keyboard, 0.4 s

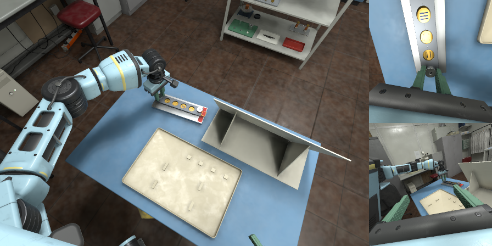R 107 494 -59, -52 7 85, 85 4 52, 110. L -108 725 526, 0 100 0, -65 0 -76, 24. Base. Camera 783, 1 88 47, 100 -1 0

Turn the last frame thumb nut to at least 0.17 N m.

L> s1 e41 z10
